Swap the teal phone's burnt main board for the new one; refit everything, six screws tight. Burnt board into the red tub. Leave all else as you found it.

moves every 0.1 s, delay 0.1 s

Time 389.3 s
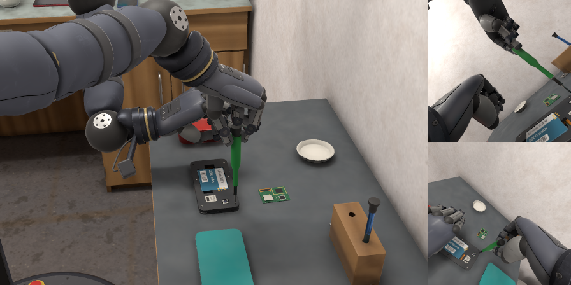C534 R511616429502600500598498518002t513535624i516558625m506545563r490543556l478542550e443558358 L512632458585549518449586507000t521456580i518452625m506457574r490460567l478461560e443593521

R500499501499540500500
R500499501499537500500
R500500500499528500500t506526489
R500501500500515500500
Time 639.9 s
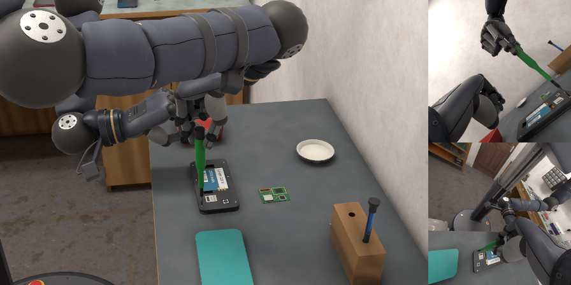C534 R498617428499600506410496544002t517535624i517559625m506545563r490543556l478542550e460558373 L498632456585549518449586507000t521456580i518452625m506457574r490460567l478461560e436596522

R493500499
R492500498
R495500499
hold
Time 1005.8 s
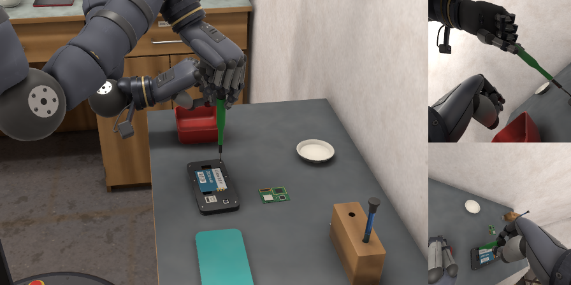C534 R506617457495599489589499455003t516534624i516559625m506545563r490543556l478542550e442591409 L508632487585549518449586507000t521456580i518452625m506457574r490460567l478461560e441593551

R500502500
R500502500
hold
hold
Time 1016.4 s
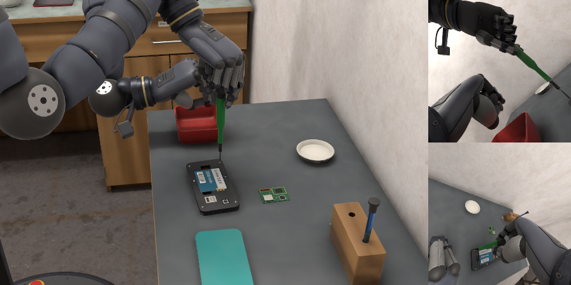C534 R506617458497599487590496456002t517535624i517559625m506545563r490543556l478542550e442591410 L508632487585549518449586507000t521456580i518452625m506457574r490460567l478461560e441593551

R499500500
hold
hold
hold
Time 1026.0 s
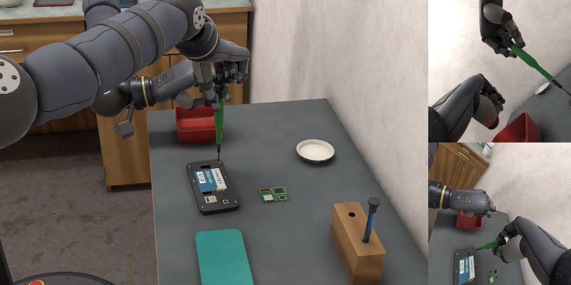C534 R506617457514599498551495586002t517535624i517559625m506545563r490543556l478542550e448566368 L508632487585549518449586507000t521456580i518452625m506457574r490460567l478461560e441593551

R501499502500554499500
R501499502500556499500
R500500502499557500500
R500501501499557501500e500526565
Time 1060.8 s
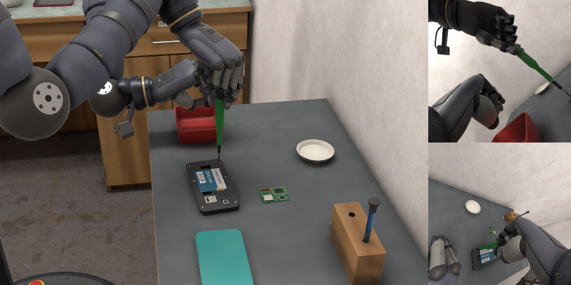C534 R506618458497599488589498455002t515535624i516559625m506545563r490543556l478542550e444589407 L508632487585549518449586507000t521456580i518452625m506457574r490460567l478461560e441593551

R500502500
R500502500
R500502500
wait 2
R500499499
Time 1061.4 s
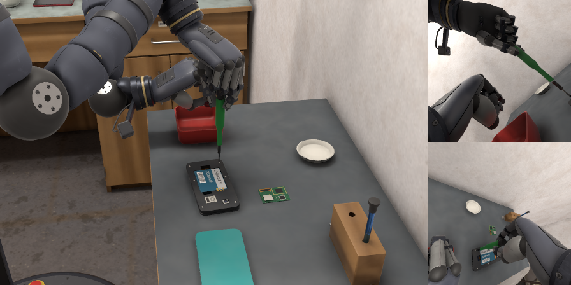C534 R506618458497599488589498455002t515535624i516559625m506545563r490543556l478542550e444589407 L508632487585549518449586507000t521456580i518452625m506457574r490460567l478461560e441593551

R500497499
R500498500
hold
hold
hold
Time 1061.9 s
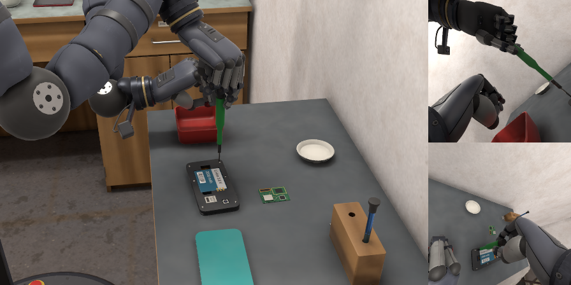C534 R506617458497599488589498455002t515535624i516559625m506545563r490543556l478542550e444589407 L508632487585549518449586507000t521456580i518452625m506457574r490460567l478461560e441593551

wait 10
R499499500500500499500
R499499500500500498500
R499500500
hold
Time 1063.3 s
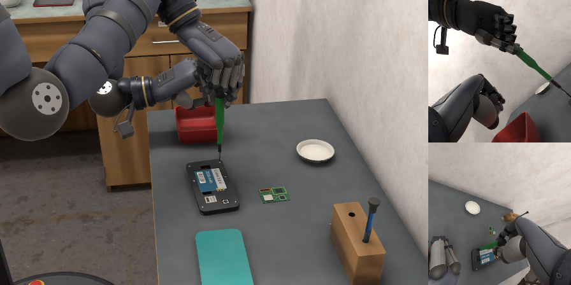C534 R505617458499599488589496455002t515535624i516559625m506545563r490543556l478542550e444589407 L508632487585549518449586507000t521456580i518452625m506457574r490460567l478461560e441593551

hold
R500501500
hold
R499502499
R499502499
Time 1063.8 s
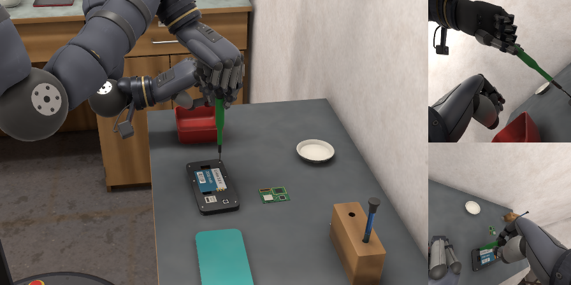C534 R505617458499599488589496455002t515535624i516559625m506545563r490543556l478542550e444589407 L508632487585549518449586507000t521456580i518452625m506457574r490460567l478461560e441593551

R500502500
Rt503518493
hold
hold
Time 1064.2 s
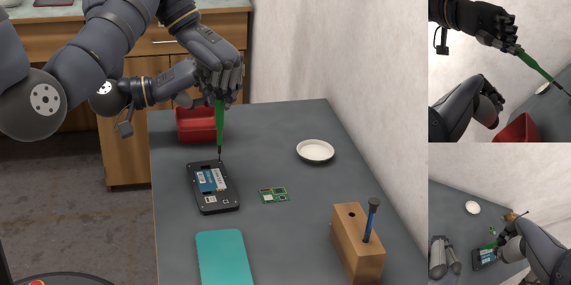C534 R505618458499599488589496455002t515535624i516559625m506545563r490543556l478542550e443590407 L508632487585549518449586507000t521456580i518452625m506457574r490460567l478461560e441593551

R500499500
R500498500
hold
R500500500
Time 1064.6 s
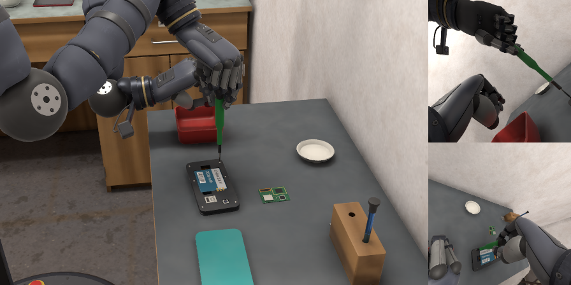C534 R505618458498599488589496455002t516535624i516559625m506545563r490543556l478542550e444590407 L508632487585549518449586507000t521456580i518452625m506457574r490460567l478461560e441593551

R500501500
R499502500
R499502500
R500502500
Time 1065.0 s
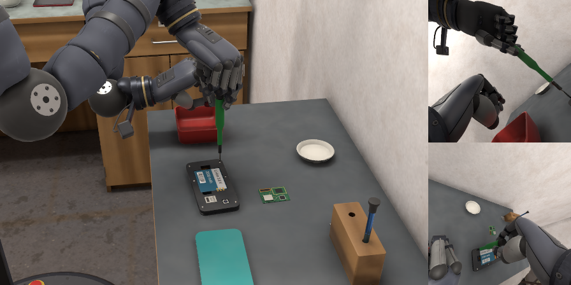C534 R505618458499599488589496455002t516535624i516559625m506545563r490543556l478542550e443590407 L508632487585549518449586507000t521456580i518452625m506457574r490460567l478461560e441593551

hold
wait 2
R500499499
R499497499
hold
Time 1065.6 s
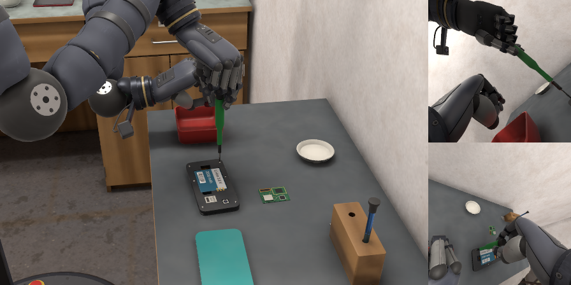C534 R505617458498599488589496455002t516535624i516559625m506545563r490543556l478542550e443590407 L508632487585549518449586507000t521456580i518452625m506457574r490460567l478461560e441593551

hold
hold
R500498501
R500497500
R500497500
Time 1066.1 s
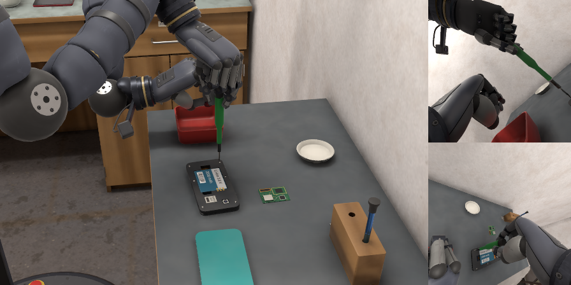C534 R505617458499599488589496455002t516535624i516559625m506545563r490543556l478542550e444589407 L508632487585549518449586507000t521456580i518452625m506457574r490460567l478461560e441593551

R500499500
hold
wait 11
R500501499
R501502499
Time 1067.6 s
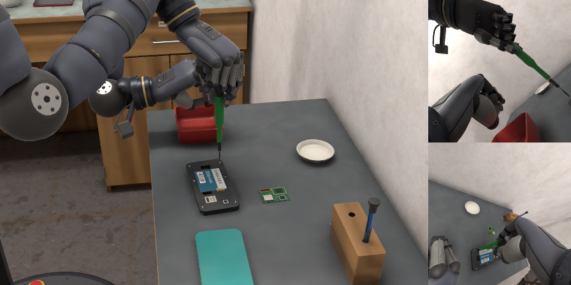C534 R505616458499599488589496455002t516535624i516559625m506545563r490543556l478542550e444589407 L508632487585549518449586507000t521456580i518452625m506457574r490460567l478461560e441593551

R501502499t501518494
R500502500
R499502500
R499502500
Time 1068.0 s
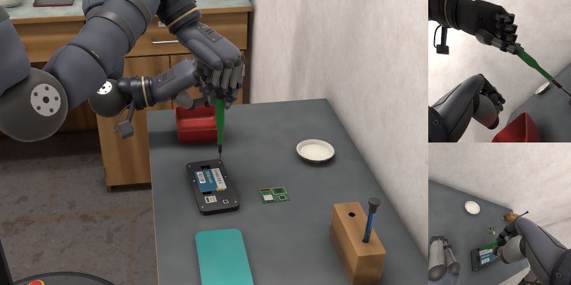C534 R505617458499599488589496455003t515534624i516559625m506545563r490543556l478542550e443590407 L508632487585549518449586507000t521456580i518452625m506457574r490460567l478461560e441593551

R500502500
hold
hold
R500499500
R500497500
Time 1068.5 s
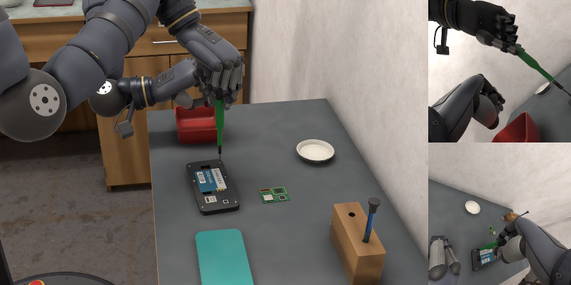C534 R505618458499599488589496455003t515534624i516559625m506545563r490543556l478542550e443590407 L508632487585549518449586507000t521456580i518452625m506457574r490460567l478461560e441593551

R500498500
R500500500
R500502500
R500502500
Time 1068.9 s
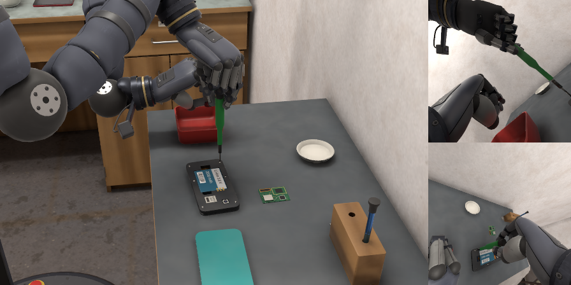C534 R505618458499599488589496455003t515534624i516559625m506545563r490543556l478542550e443590407 L508632487585549518449586507000t521456580i518452625m506457574r490460567l478461560e441593551

hold
R499501500
hold
R500501500
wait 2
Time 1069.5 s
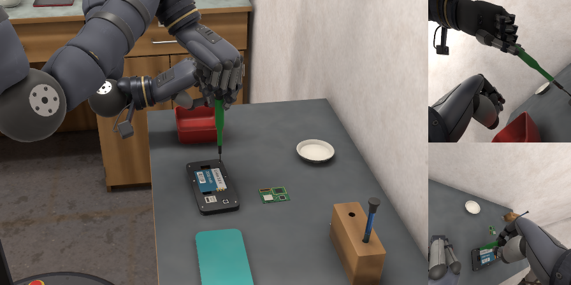C534 R505618458499599488589496455002t515534624i516559625m506545563r490543556l478542550e443590407 L508632487585549518449586507000t521456580i518452625m506457574r490460567l478461560e441593551

R500499500
R500497500
R500498500
hold
R499502500
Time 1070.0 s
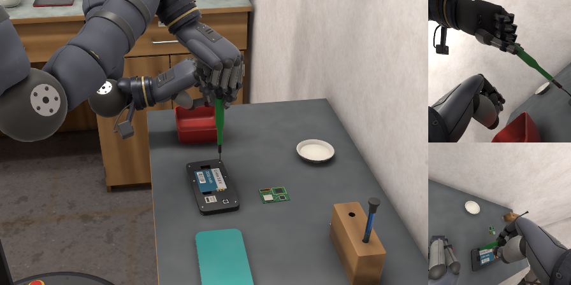C534 R505617458498599488589496455003t515534624i516559625m506545563r490543556l478542550e443590407 L508632487585549518449586507000t521456580i518452625m506457574r490460567l478461560e441593551

hold
R500502500
hold
hold
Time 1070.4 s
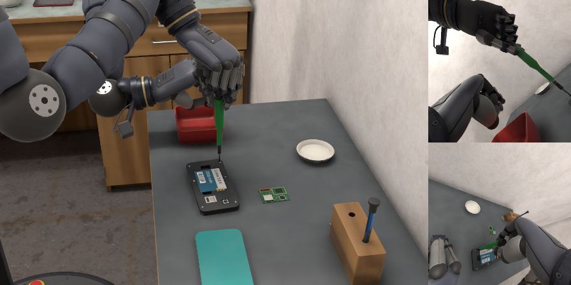C534 R505618458499599488589496455003t515534624i516559625m506545563r490543556l478542550e443590407 L508632487585549518449586507000t521456580i518452625m506457574r490460567l478461560e441593551

R500499500
R500497500
hold
R500500500
R500502501
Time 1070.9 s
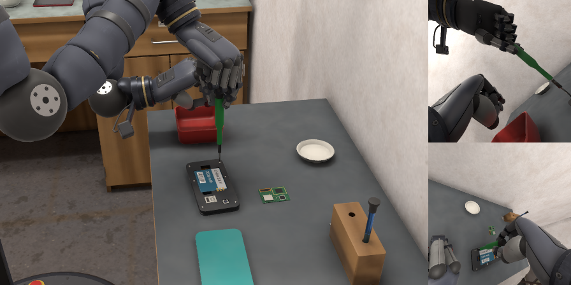C534 R505617458499599488589496455003t515534624i516559625m506545563r490543556l478542550e443590407 L508632487585549518449586507000t521456580i518452625m506457574r490460567l478461560e441593551

R500502500
R500502500
hold
hold
R500502500
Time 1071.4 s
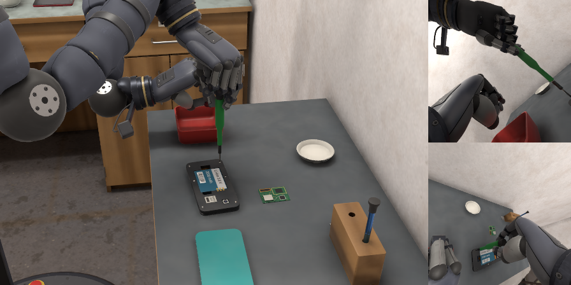C534 R505618458499599488589496455002t515535624i516559625m506545563r490543556l478542550e443590407 L508632487585549518449586507000t521456580i518452625m506457574r490460567l478461560e441593551

R500503500t503519493
hold
R499503499500499500500e501499496
R499503499500493500500e501498489
R499503499500486500500
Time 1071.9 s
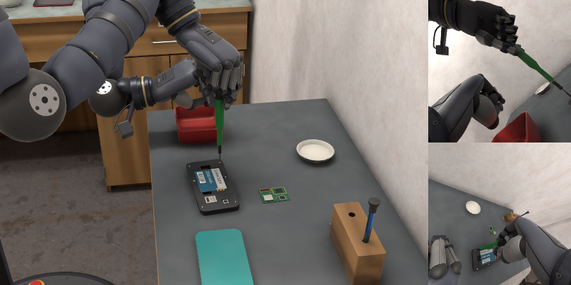C534 R505618458499599489590496457002t515535624i516559625m506545563r490543556l478542550e443590407 L508632487585549518449586507000t521456580i518452625m506457574r490460567l478461560e441593551

R499503499500477500500
R499503498500469501500
R500503498500466501500
R500503498500466500500e501483461
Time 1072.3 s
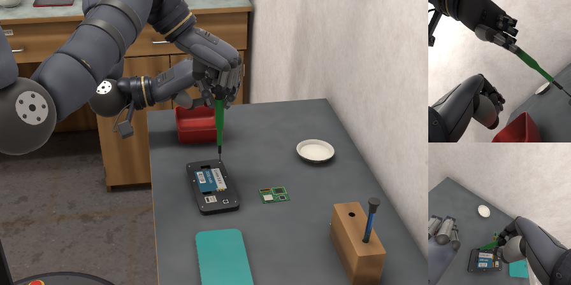C534 R505618458504599489600496498002t516535624i516559625m506545563r490543556l478542550e442586392 L508632487585549518449586507000t521456580i518452625m506457574r490460567l478461560e441593551

R500503499500466500500
R500503499500466500500
R500503499500465501500
R499503499500467501500
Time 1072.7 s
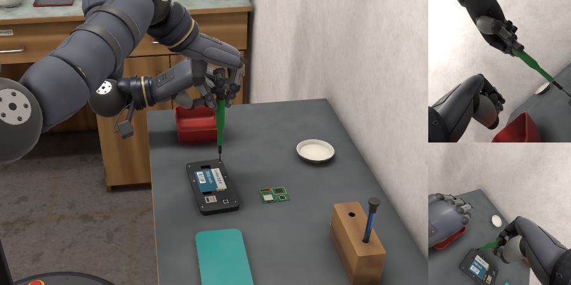C534 R506618458509599491591496541002t516535624i516559625m506545563r490543556l478542550e443580381 L508632487585549518449586507000t521456580i518452625m506457574r490460567l478461560e441593551

R500503498501473500500
R500503498501480500500
R500503499500489501500
R500503499
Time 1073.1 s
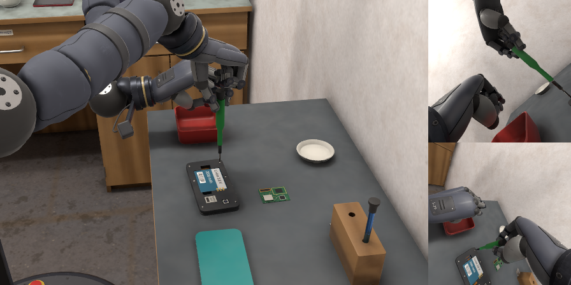C534 R506618457511599495572495570002t516535624i516559625m506545563r490543556l478542550e446572372 L508632486585549518449586507000t521456580i518452625m506457574r490460567l478461560e441593551

hold
hold
R500503500500493500500
R500503499500485500500
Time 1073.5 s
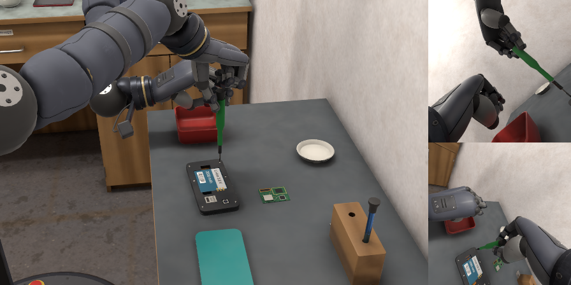C534 R506618458511599495570496572002t516535624i516559625m506545563r490543556l478542550e446571372 L508632487585549518449586507000t521456580i518452625m506457574r490460567l478461560e441593551

R500503499500476501500
R500504499500469501500
R501503498500467500500
R501503498500466500500
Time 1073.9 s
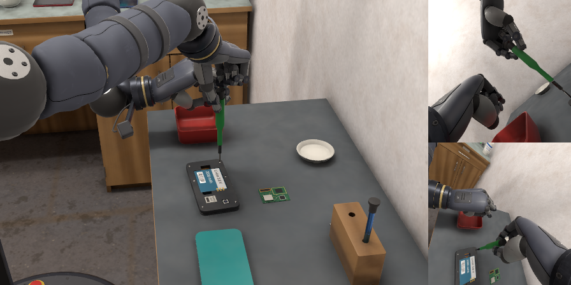C534 R506618458512599499539496592002t516535624i516559625m506545563r490543556l478542550e451564368 L508632487585549518449586507000t521456580i518452625m506457574r490460567l478461560e441593551

R501503498500466501500
R501503499500466501500
R500503500500466500500
R500503500500467500500
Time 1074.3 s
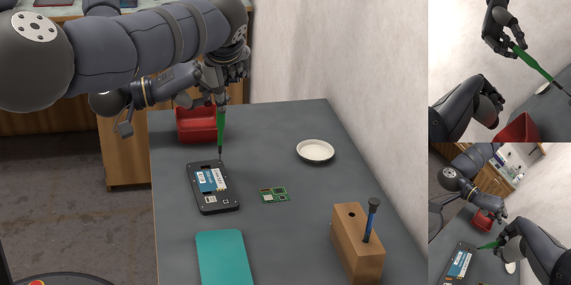C534 R506618458511599506484496599002t516535624i516559625m506545563r490543556l478542550e460557371 L508632487585549518449586507000t521456580i518452625m506457574r490460567l478461560e441593551

R500503500500472501500
R500503500500480501500
R500503500500489500500
hold
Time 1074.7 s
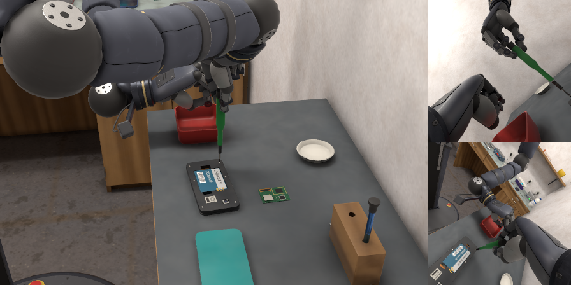C534 R506618458508599509456496590002t516535624i516559625m506545563r490543556l478542550e463557376 L508632487585549518449586507000t521456580i518452625m506457574r490460567l478461560e441593551

hold
R500503499500493501500
R500503500499485501500
R501503501499476500500e515495520
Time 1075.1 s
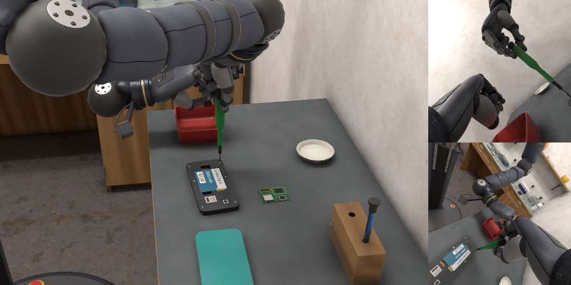C534 R506618458507599510446495584002t516535624i516559625m506545563r490543556l478542550e466557379 L508632486585549518449586507000t521456580i518452625m506457574r490460567l478461560e441593551

R501503501500469500500
R501503500500466500500
R500503500499466500500
R500503499499466500500
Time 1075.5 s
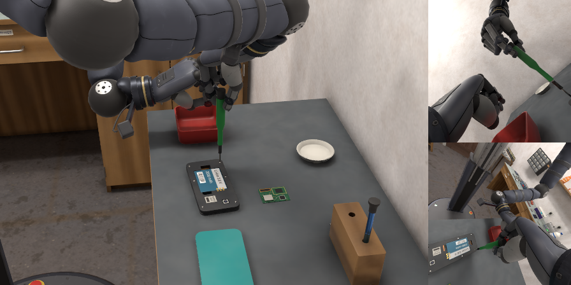C534 R506618458503599512417496556002t516535624i516559625m506545563r490543556l478542550e471555388 L508632487585549518449586507000t521456580i518452625m506457574r490460567l478461560e441593551

R500503500499466500500
R501503500500466500500e514491533
R500503501500466500500
R501503500499472500500
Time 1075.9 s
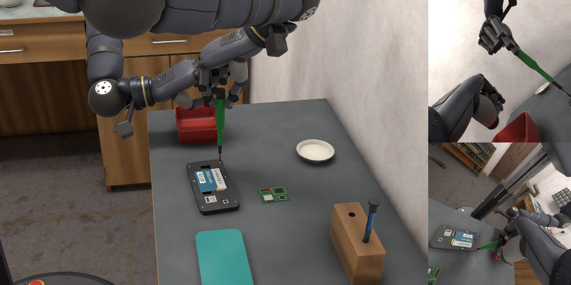C534 R506618458497599512401496510002t516535624i516559625m506545563r490543556l478542550e478552401 L508632487585549518449586507000t521456580i518452625m506457574r490460567l478461560e441593551

R500503500499480500500
R500503499499489500500
hold
hold
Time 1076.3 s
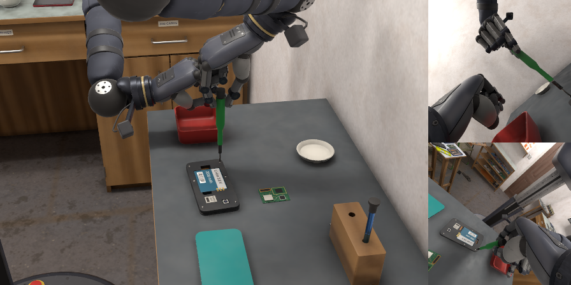C534 R506618459494599510401496485002t516535624i516559625m506545563r490543556l478542550e480550409 L508632487585549518449586507000t521456580i518452625m506457574r490460567l478461560e441593551

hold
R500501500
R500500500
R500498500
R500496499500502500500
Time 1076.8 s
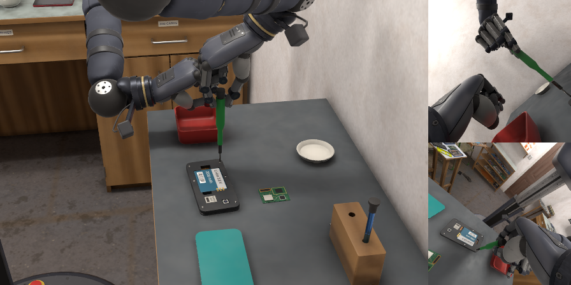C534 R506618458494599510401496485002t516535624i516559625m506545563r490543556l478542550e480550409 L508632487585549518449586507000t521456580i518452625m506457574r490460567l478461560e441593551

R499496499501512500500
R498499498501524500500
R498501498500538500500e489507465
R499500499500550499500
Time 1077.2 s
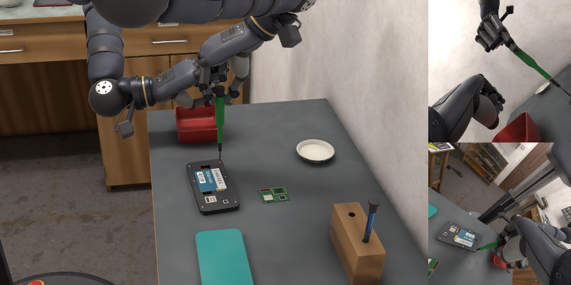C534 R506617458496599511400496503002t516535624i516559625m506545563r490543556l478542550e479551404 L508632487585549518449586507000t521456580i518452625m506457574r490460567l478461560e441593551

R499499499500555499500
R499499499501556500500e472509448
R499500500501557500500
R499500501501556500500
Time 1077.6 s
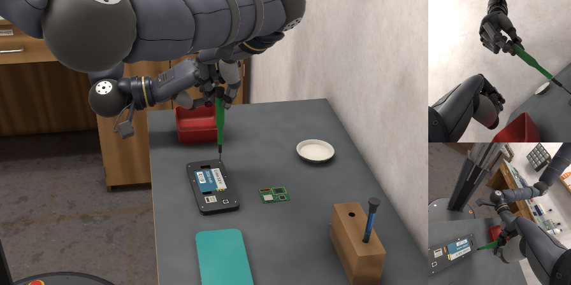C534 R506617458506599510430497572002t516535624i516559625m506545563r490543556l478542550e469555383 L508632486585549518449586507000t521456580i518452625m506457574r490460567l478461560e441593551

R499500501501551499500
R498499501500546499500
R498499502501543500500e476515486
R499500502501542500500
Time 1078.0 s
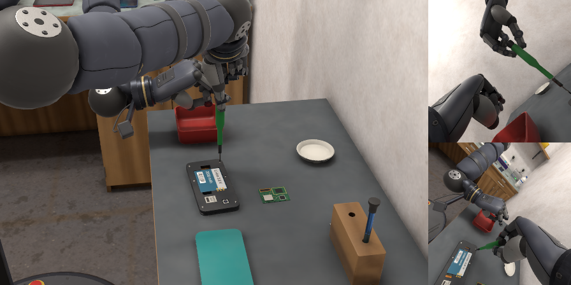C534 R506617457511599503499498600002t516535624i516559625m506545563r490543556l478542550e458556369 L508632486585549518449586507000t521456580i518452625m506457574r490460567l478461560e441593551

R499501502500543500500e477528502
R500499502500546499500
R501500502500550499500
R502499501500554499500
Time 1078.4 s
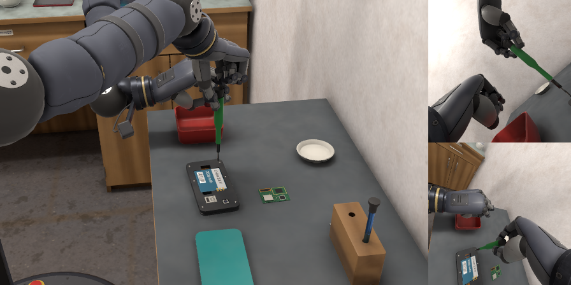C534 R505617458511599496559497581002t516535624i516559625m506545563r490543556l478542550e448567369 L508632487585549518449586507000t521456580i518452625m506457574r490460567l478461560e441593551

R501500501499556500500
R501500501499557500500t501518493
R501501501499557500500
R500500501499550500500e502518557
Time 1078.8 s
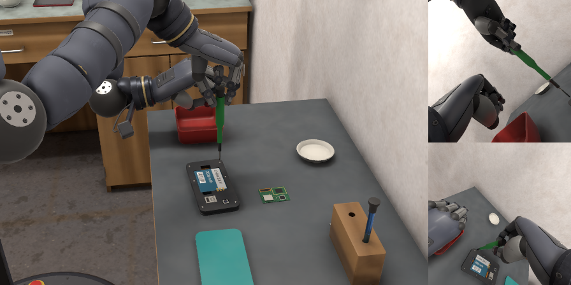C534 R506617458504599490600496503002t516535624i516559625m506545563r490543556l478542550e443587394 L508632487585549518449586507000t521456580i518452625m506457574r490460567l478461560e441593551

R499500501499539501500
R499501501499524501500
R499502500499510501500
hold
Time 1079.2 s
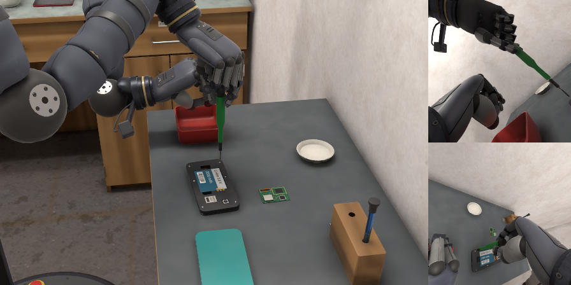C534 R506617458499599489590496457002t515535624i516559625m506545563r490543556l478542550e444589406 L508632487585549518449586507000t521456580i518452625m506457574r490460567l478461560e441593551

R499501500499500500500
hold
hold
R500500500
